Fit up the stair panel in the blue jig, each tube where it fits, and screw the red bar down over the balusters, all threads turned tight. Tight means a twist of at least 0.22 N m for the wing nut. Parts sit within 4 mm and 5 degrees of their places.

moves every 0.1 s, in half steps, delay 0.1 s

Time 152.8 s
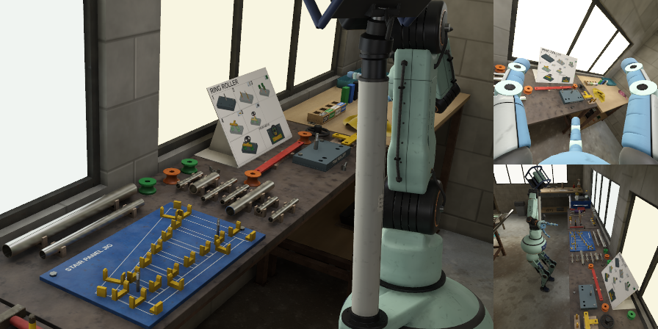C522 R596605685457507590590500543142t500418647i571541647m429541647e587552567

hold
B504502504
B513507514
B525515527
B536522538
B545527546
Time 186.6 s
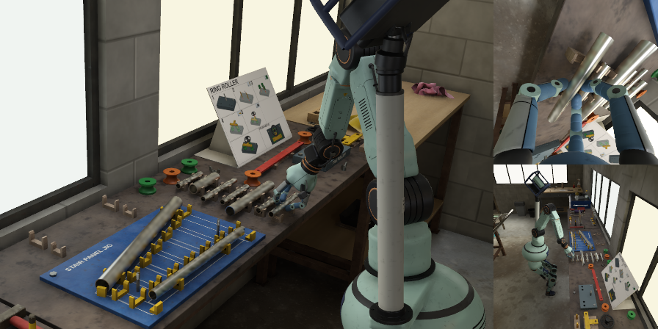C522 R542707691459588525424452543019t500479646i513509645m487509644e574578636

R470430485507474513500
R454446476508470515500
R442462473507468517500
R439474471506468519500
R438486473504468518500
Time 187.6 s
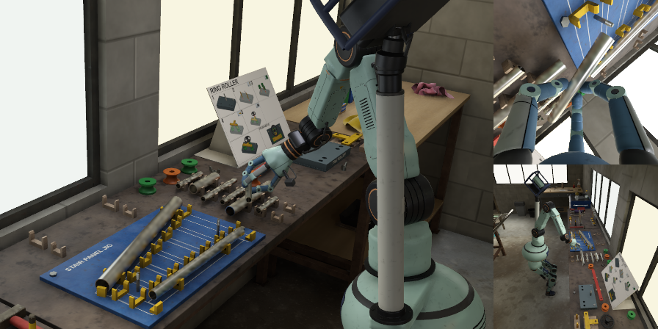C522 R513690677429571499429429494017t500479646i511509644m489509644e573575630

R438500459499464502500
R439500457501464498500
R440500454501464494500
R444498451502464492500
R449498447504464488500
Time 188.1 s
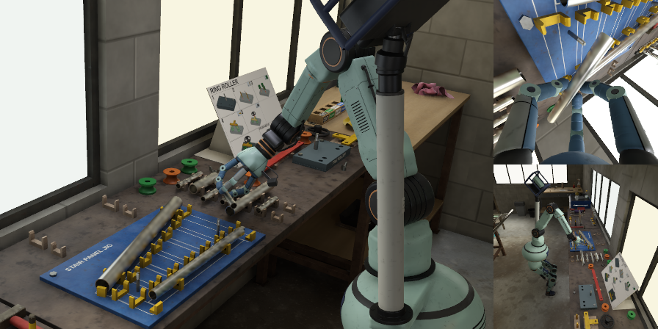C522 R496690664435572476434431471017t500479646i511509644m489509644e565579632

R452498444506466488500
R457498444509468487500
R458498441510468485500
R461500440511470483500
R462502438513470484500
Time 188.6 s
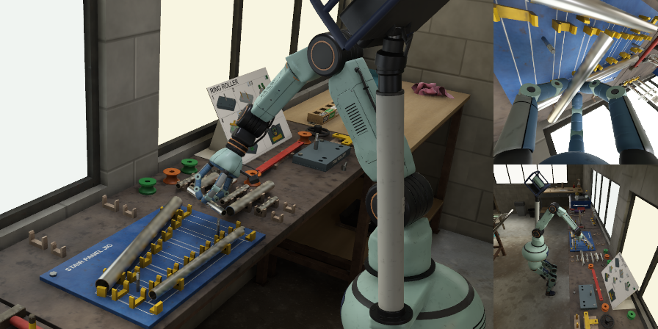C522 R484691648455582464439443446017t500479646i511509644m489509644e558580627

R462506438514470485500
R464512439514472485500
R468526443514474485500
R473540452515476488500
R483546471510482494500
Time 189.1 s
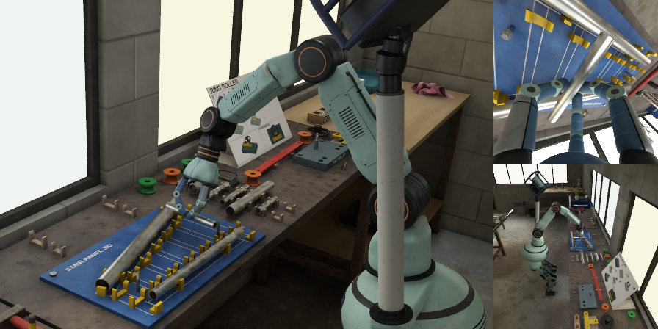C522 R475695633477592467449460424017t500479646i511509644m489509644e549583621

R494542490504490497500
R501526498
hold
hold
hold
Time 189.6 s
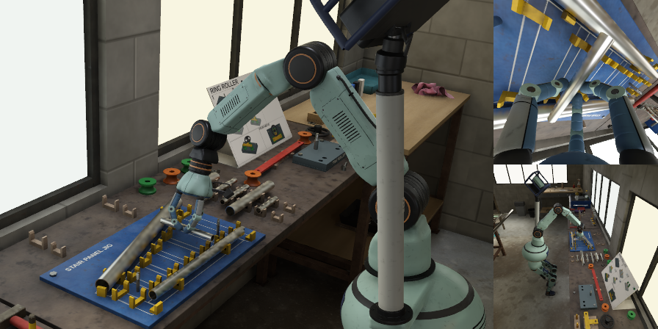C522 R474703630482593469453464419017t500479646i511509644m489509644e543587621

R500516504501500498500
R498532508
R497534505
R499528502
R500516500
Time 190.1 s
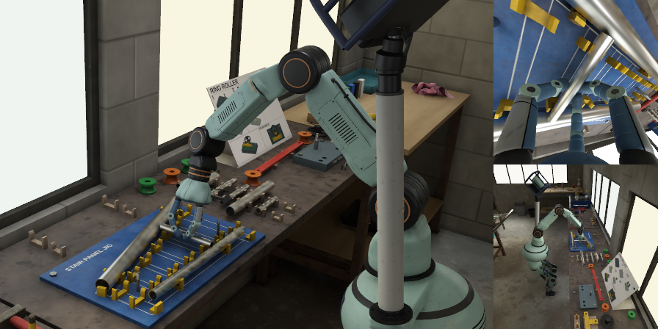C522 R473709631483593469453464419017t500479646i511509644m489509644e540590622

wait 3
Rt500505498i499498499m501498499
Rt500499500i499500500m501500500
Rt500498500i502501500m498501500
Rt500496500i504502500m496502500
Rt500496500
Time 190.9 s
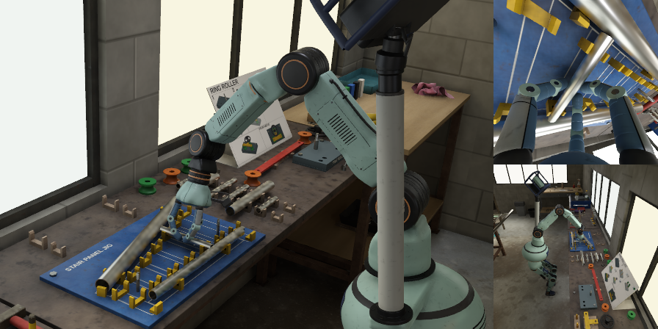C522 R473710631482593469453464419019t500477647i511510644m489510644e539591623

hold
Rt500499500i506502502m495502502
Ri507501502m494501502
Rm494501502
Ri504501501m495501501
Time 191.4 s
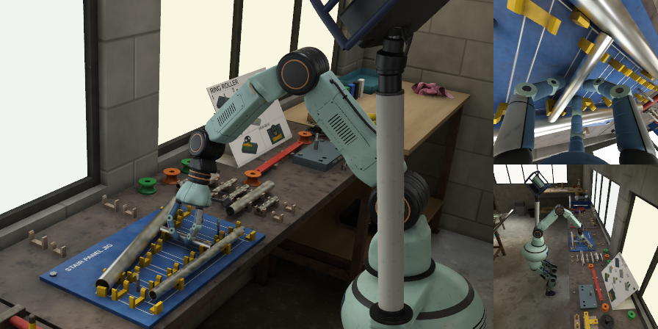C522 R473710631482593469453464419031t500473647i518512645m483512645e539591622

hold
Ri502501501
hold
R503488504m499500500
R505466512i501500500
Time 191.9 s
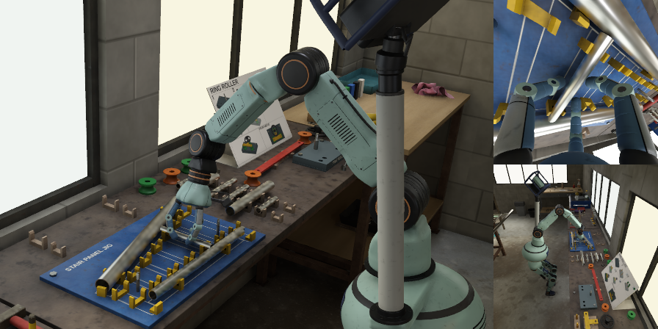C522 R473710631482593469453464419036t500473647i522513647m478513646e539591622

R509444527496506503500
R509430545492516507500
R503434560488524510500
R497452572485528512500
R490470580483528516500
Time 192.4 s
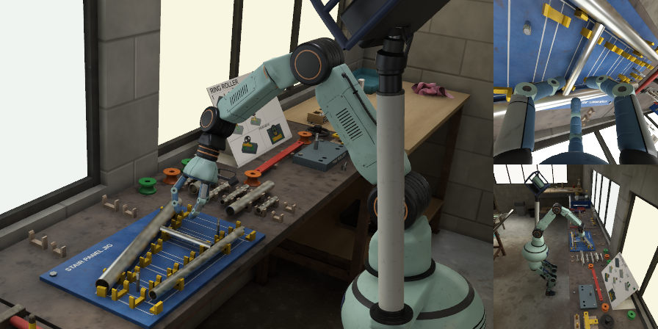C522 R475694642473590466445456429037t500473647i523513647m477513646e547586624

R486482580485528517500
R484490579486530518500
R484496579488530519500
R488500581491530518500
R494502582492532516500
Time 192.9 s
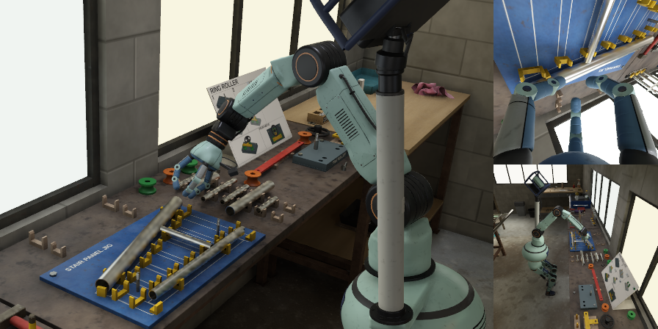C522 R471690662452580465438440450037t500473647i523513647m477513646e550589635

R511500580494534515500
R531502576495536513500
R549500563496534512500
R568500552498536508500
R580500537500536504500
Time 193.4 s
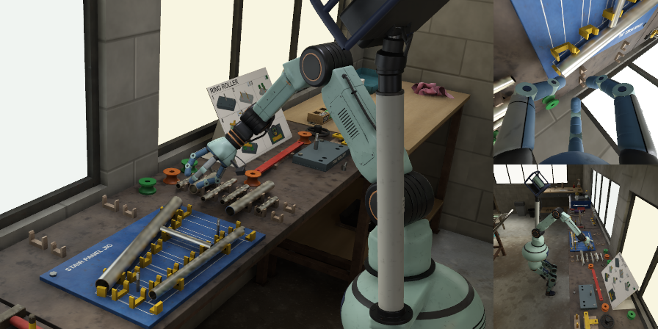C522 R477690684431570480434429476037t500473647i523513647m477513646e555591642

R586500521499536502500
R588500513499536497500
R588500507501536494500
R588500504500536491500
R587500502497534487500
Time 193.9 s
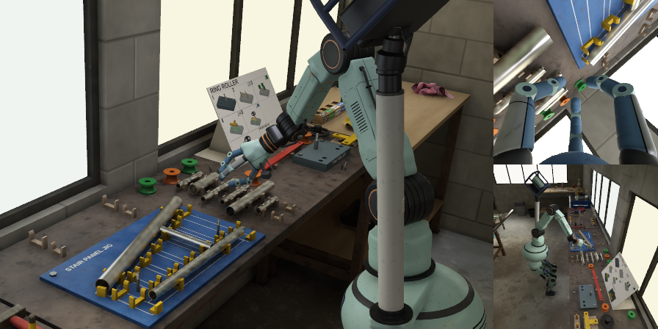C522 R501690690429570505430429500037t500473647i523513647m477513646e566581637

R587500502497532485500
R586500503495532484500
R588504507493534483500
R590510508491532482500
R582520511491530482500
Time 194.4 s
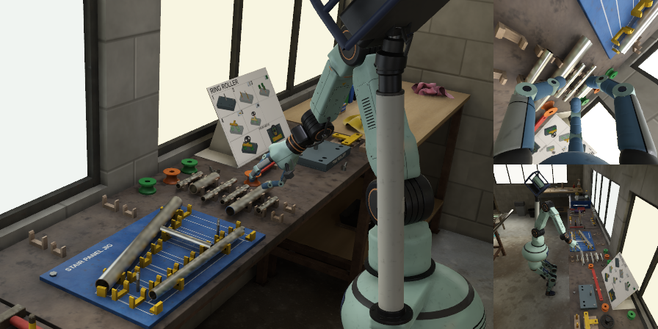C522 R525691691443579521425439526037t500473647i523513647m477513646e575573628

R566534516492528485500
R537542516494520490500
R506544514496512495500
R491532509
R493514505501502498500
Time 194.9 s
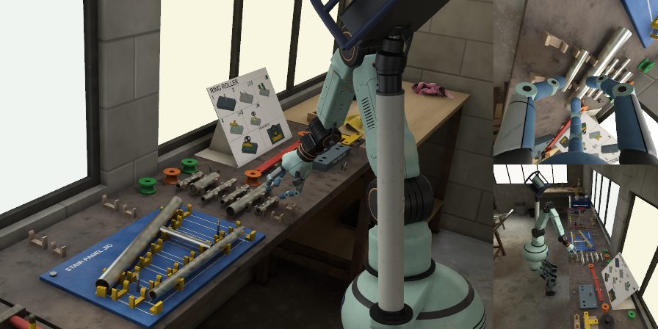C522 R536701695455585526426448543037t500473647i523513647m477513646e575575631

hold
hold
hold
hold
R492518503
R483536507502498501500
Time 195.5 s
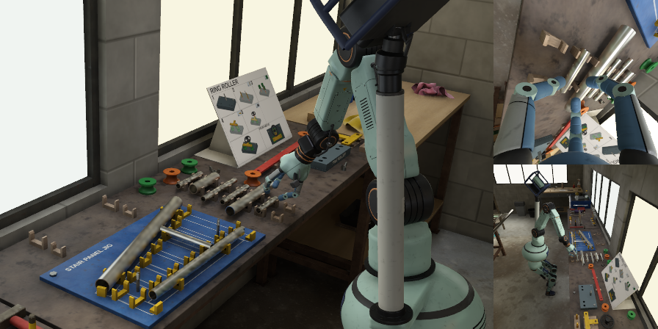C522 R536702696456586527426448544037t500473647i523513647m477513646e574576633

R477546511
R478544513
R481534511
R487524507
R494512504
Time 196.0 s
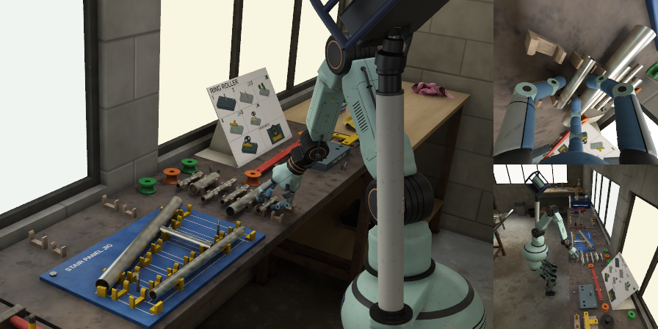C522 R531712698455585527426448543037t500473647i523513647m477513646e569583641

hold
hold
Rt500506500i495497500m504497501
Rt500512500i490494500m509494501
Rm510494500
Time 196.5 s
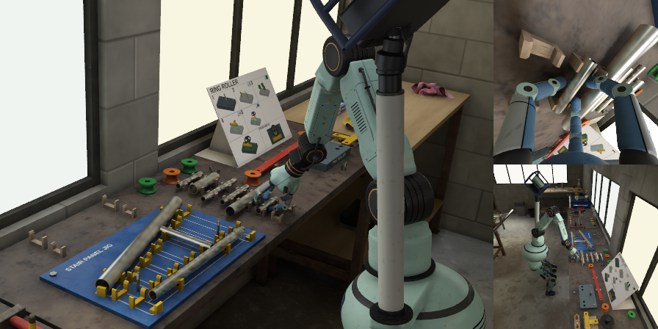C522 R530713699455585527426448543032t500476647i521512647m478512647e568584642

Rt500502499i497498498m503498498
Rt500504496i495496495m505497495
Rt500507495i493494494m507495494
Ri494495496m506496496
Rt500510496i493494497m506495497
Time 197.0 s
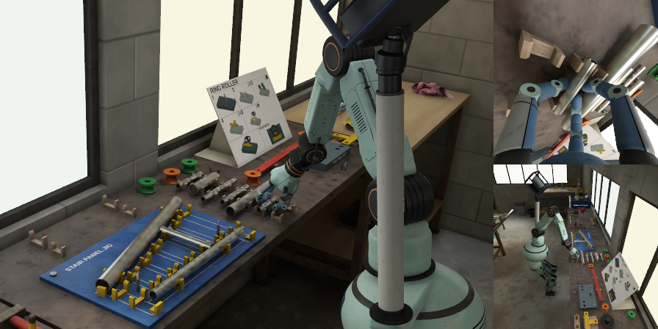C522 R530714699455585527426448543020t500479646i513510644m487510644e568584642

hold
hold
R500478500
R498454499500498500500
R490430493503492504500
R478418486504486509500
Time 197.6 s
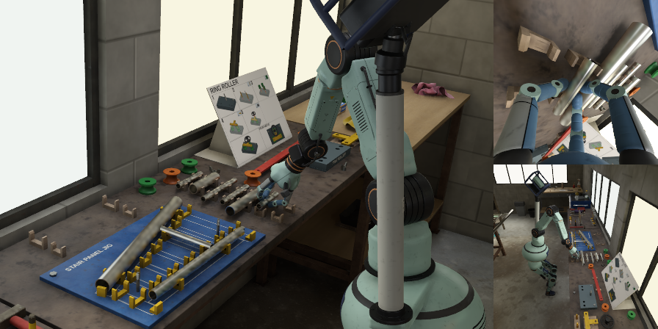C522 R530709698455585527426448542017t500479646i511509644m489509643e570581639

R455426470506478514500
R433444455509474518500
R420464446509472522500
R417480442508470524500
R415492443506470523500
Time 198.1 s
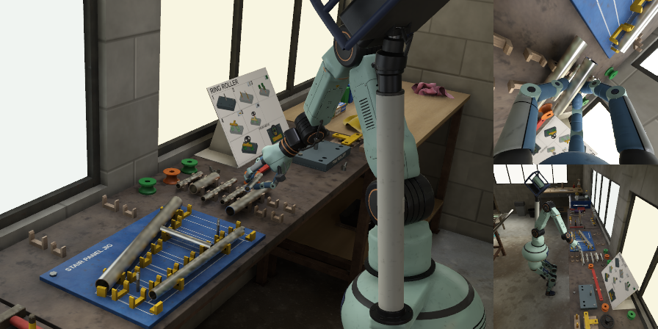C522 R516692689439576521427435524017t500479646i511509644m489509643e572574628

R413498442505470521500
R413500442503468520500
R416502441502466519500
R416502437501466516500
R418502431498466513500
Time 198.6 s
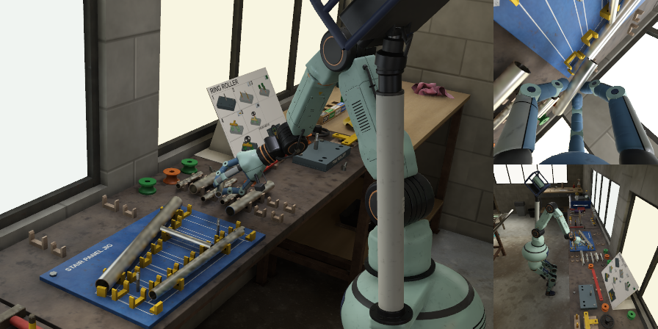C522 R492690672422563504437422500017t500479646i511509644m489509643e564578630

R422502424498464508500
R428500421500464504500
R437500416500464500500
R444500411500466496500
R452500406502466492500
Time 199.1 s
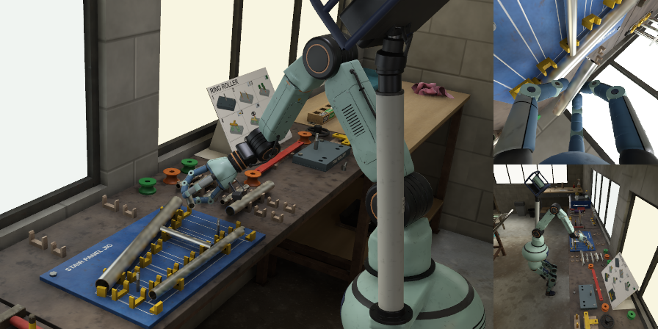C522 R471690651422558478445419481017t500479646i511509644m489509643e555583629

R458500402504466488500
R466498400507466486500
R473498399508468484500
R478498399511468483500
R482498399514470482500
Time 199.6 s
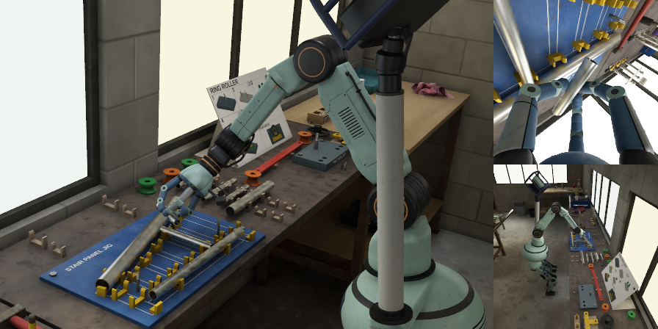C522 R461691624439568459445427460017t500479646i511509644m489509643e548583621

R483498401514472482500
R480502398516470481500
R480508398518472482500
R484514400517474484500
R486528412515476488500
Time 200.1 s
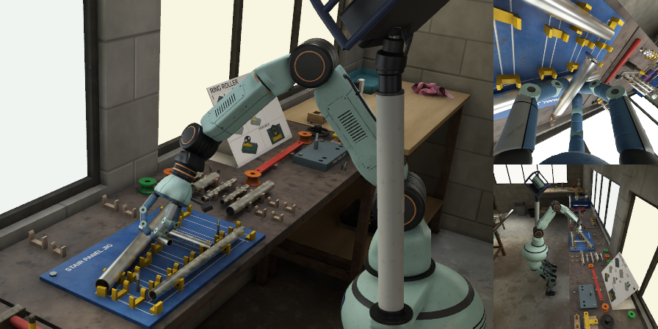C522 R456692596464583457448444436017t500479646i511509644m489509643e543584609

R488540431512480490500
R492544462507486495500
R499540488
R501524498500498500500
R502508501
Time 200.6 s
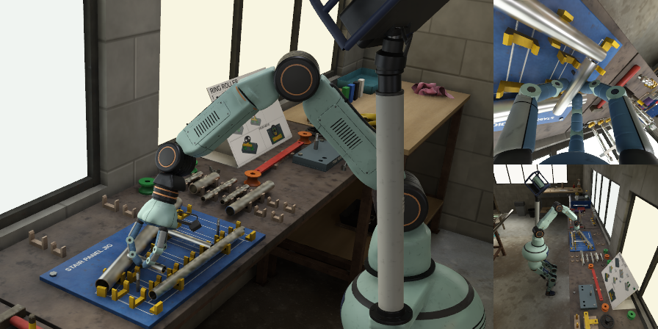C522 R454702581477589461455455423017t500479646i511509644m489509643e534590602

hold
hold
R495510504501500498500i498494498m502494499
R492522507
R493528505499500497500
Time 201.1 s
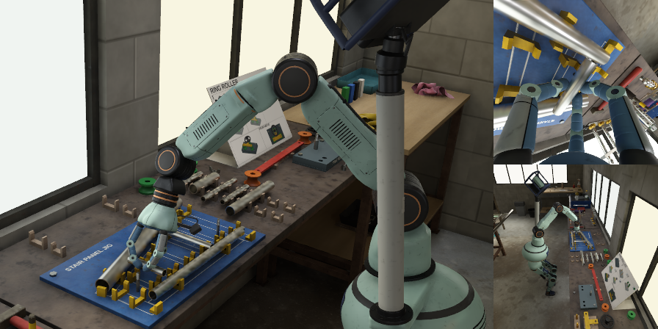C522 R454704581478589461455455423017t500479646i511509644m489509643e533591602

R496528503
R500522500
R502516501
Rm503495497
R500504500
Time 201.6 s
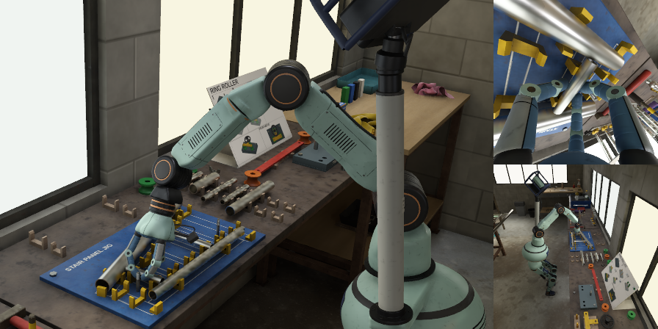C522 R453710582479589460455455423017t500479646i511509644m488509644e529595603

R500500500i496495497
hold
R500500500m503496498
Rt500506498i500497500m500498500
Rt500499500i507501502m493501502
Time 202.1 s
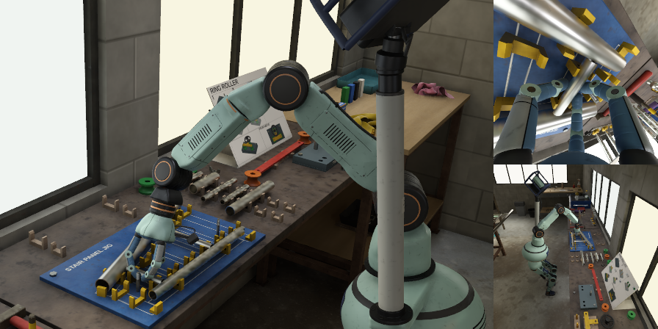C522 R453711582479589460455455423016t500479646i510509644m489509643e529595603

Rt500495500i512503503m489503503
Rt500494500i512503502m488503503
Rt500495500i511503502m491503502
Rt500498500i511503502
Ri511503502m492502501
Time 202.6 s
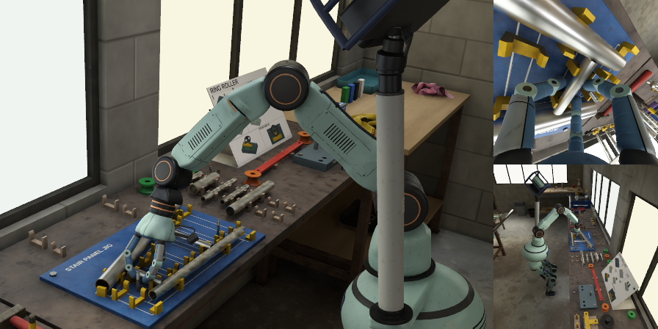C522 R453710582479589460455455423030t500474646i517512645m482512646e529595603

Rt500501500i511503502
Ri512502503m491501502
Ri512502503
Ri513502503m491500502
Rm491500502
R502502501t500493500i520505503m484503502
R506482510t500491500i524507502m480505502
R511460522500502500500i524506502m479505501
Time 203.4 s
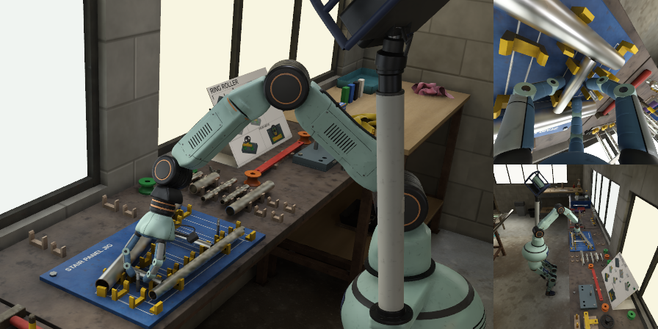C522 R453709582479589460455455423044t500471646i527517647m475516646e529595603

R516438544498510504500i506502500m489503500
R520430562493518505500i493499499m504500499
R519440582488524510500i489498499m509499499
R516456596486528513500i491498499
R514474604488530514500m505499500
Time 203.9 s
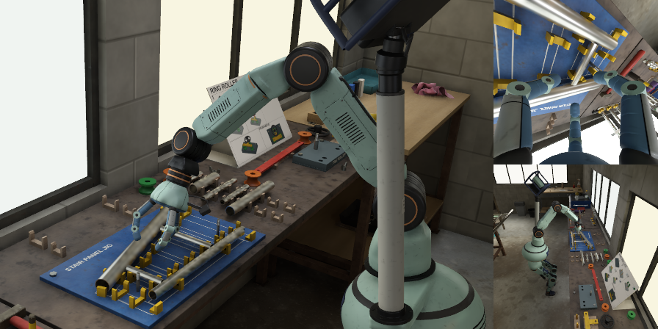C522 R458694598467585459447447434059t500465646i534519647m466518647e541585609

R514482608488532514500
R512492607490532515500
R511496607490532515500
R513500606493534514500
R520502607494536515500
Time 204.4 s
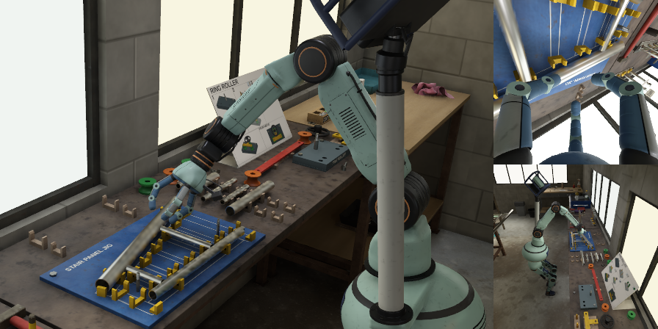C522 R460690628444575464439433457055t500465646i531518646m469518647e548583619

R530502603495536513500
R539502599497536510500
R548500594499536506500
R559500591500536504500
R567500584501536503500
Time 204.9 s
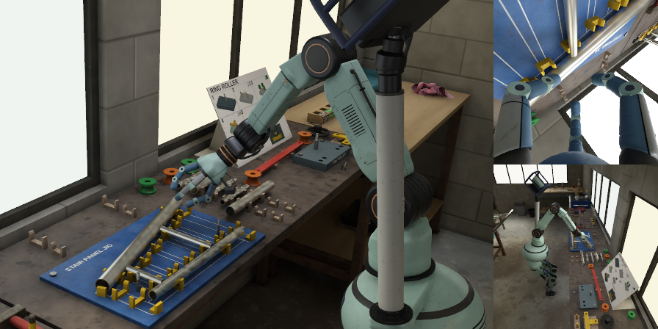C522 R470690655428567483435426481054t500465646i531518646m470518647e554582627

R574500576500536500500
R581500566500536496500
R587500563501536494500
R592500558499536493500
R593500556498536490500
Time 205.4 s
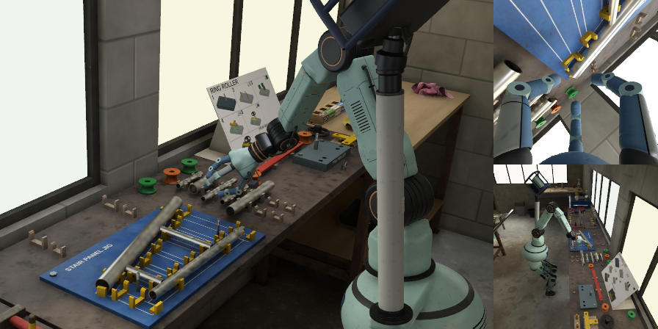C522 R492690676427568508432427504054t500465646i531518646m470518647e564578628

R589500554497534487500
R590502557496532487500
R587506558493530487500
R584512561493530487500
R566524561495526488500
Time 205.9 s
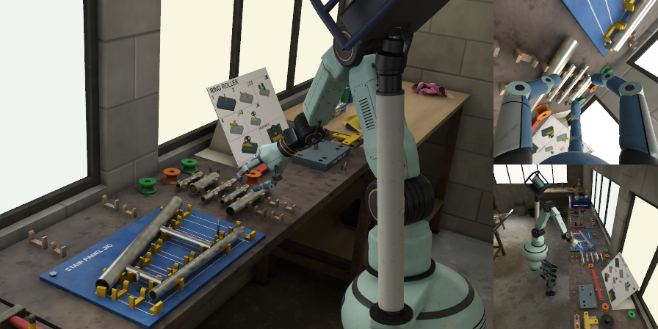C522 R517691692440576525429435528054t500465646i531518646m470518647e572574628

R542536553496522491500
R512540538497514496500
R491536522499508497500
R487522509
hold
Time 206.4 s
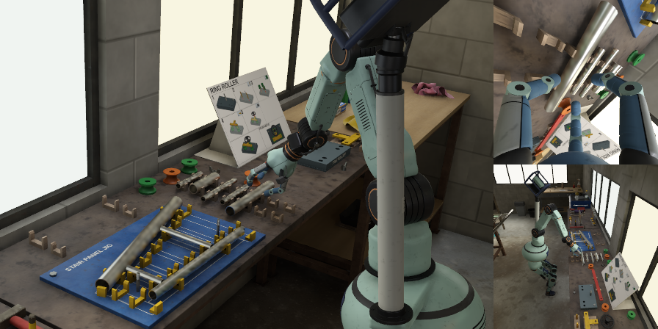C522 R524700702448580530431440541054t500465646i531518646m470518647e571579636

hold
hold
R494516504502500501500
R484534510
R478542513502500501500
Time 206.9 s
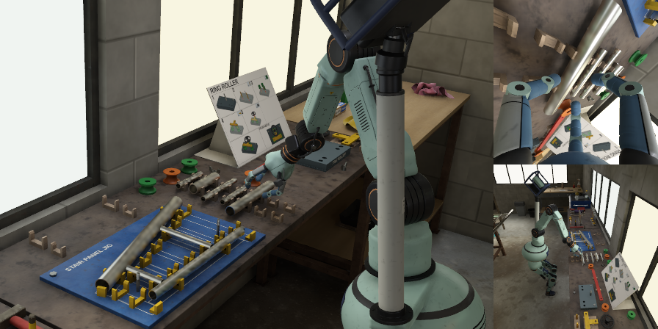C522 R523703703448580531431439540054t500465646i531518646m470518647e570580638

R477540515
R480532512
R486520506
R492510503
hold
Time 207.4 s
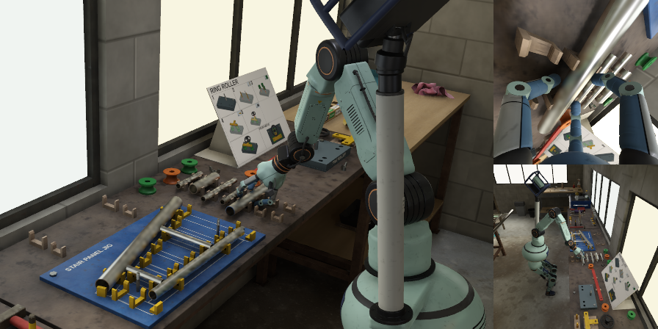C522 R517711706448579531431439540054t500465646i531518646m470518647e565587645

hold
Rt500506500i495497500m505497500
Rt500512500i490494500m510494500
Ri490494500
Rt500501499i498499499m502499499
Rt500505496i495496496m505495496
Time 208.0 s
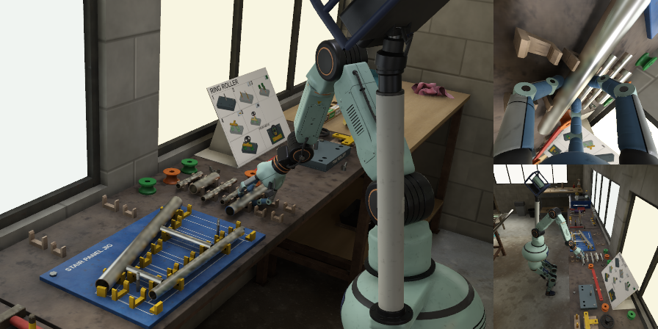C522 R517711706448579532432439540041t500471648i524515647m476515647e565588645

Rt500510495i491492494m510491494
Rt500511496
Rt500513496i490493496m511492495
Rm509493496
hold
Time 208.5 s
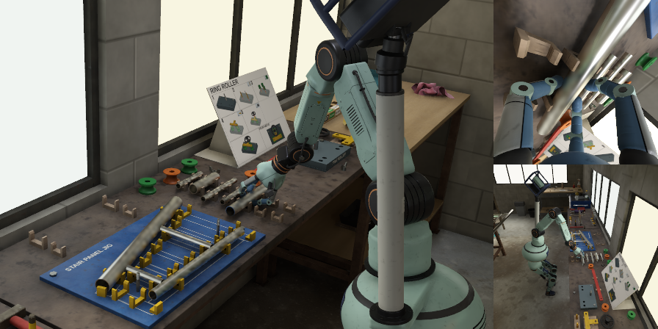C522 R517711706448579532432439540033t500470646i518513643m483513644e565588645

hold
R500478500
R500458500502498501500
R499442497502488505500
R498438490503478511500
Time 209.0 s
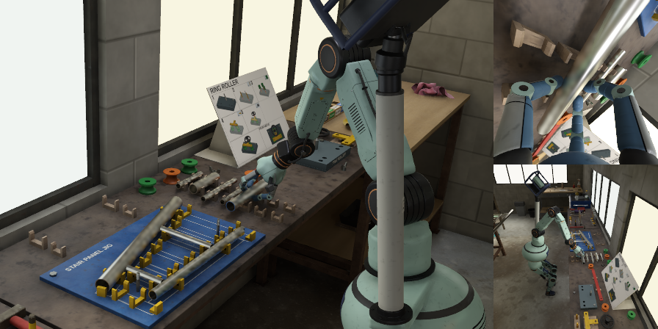C522 R517706706447578531431438538030t500470646i515513643m485513643e566585642

R495448484506472514500
R489458478507468517500
R484470474507468517500
R484474469504468518500
R483480467503466517500
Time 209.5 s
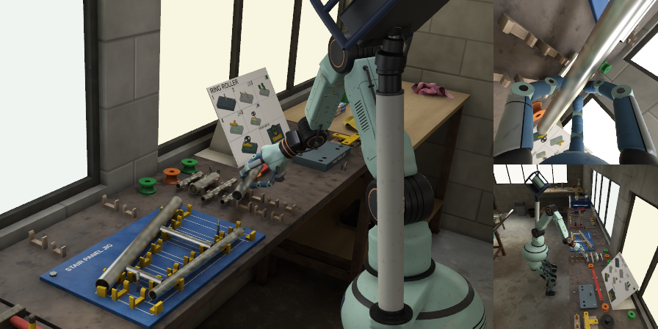C522 R514694700429569518433427516030t500470646i515513643m486513643e571581640

R482486466503466517500
R479490467502466514500
R480492465499464511500
R480494465498462508500
R478496464499462506500
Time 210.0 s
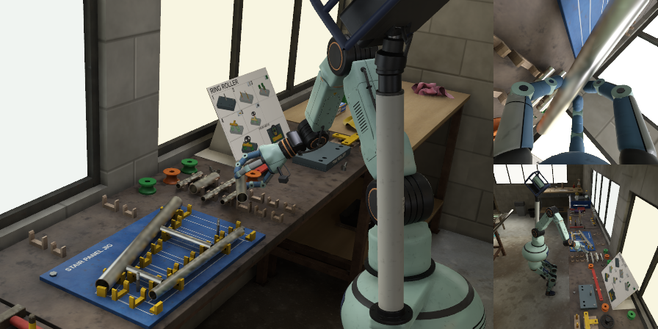C522 R508691690420559494441419494030t500470646i515513643m486513643e571584644

R476496463499462502500
R477498461501462498500
R478498464502464496500
R476498463503462495500
R476500463505464491500
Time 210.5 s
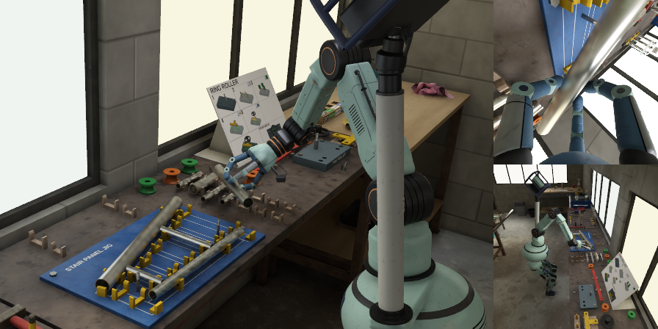C522 R502690679427560467446420474030t500470647i515513643m486513643e567588646

R476500463506464488500
R476500463509466487500
R476502463511466488500
R476504463512466486500
R477508461514468487500
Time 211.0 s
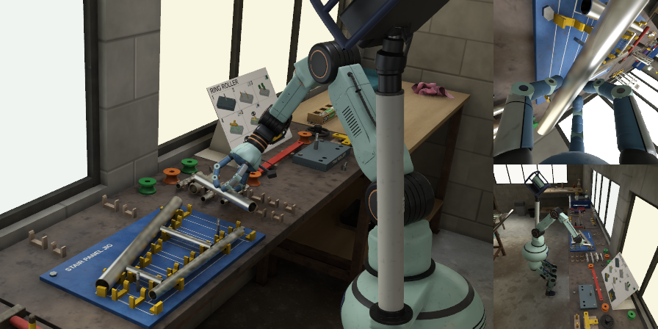C522 R496691669449570451450429451030t500470647i515513643m486513643e560589644

R477514461515468488500
R477522466514470489500
R485532477509478491500
R494536490505488496500
R501522498
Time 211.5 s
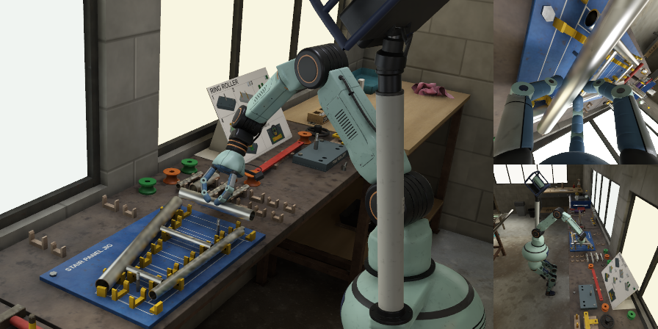C522 R492698660469580449458440432030t500470647i515513643m486513643e552592641

R502506501502498501500
hold
R500498500
R500500500
R499504502503500504500
R500510504507500508500
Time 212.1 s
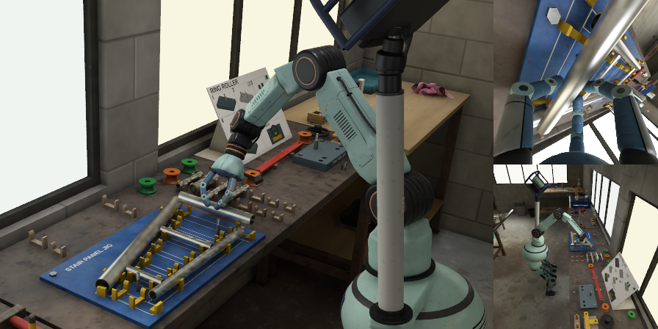C522 R492700660470581449459441430030t500470647i515513643m486513643e551594641

R500514504
R501518503
R503520499
R503518499
R501518498
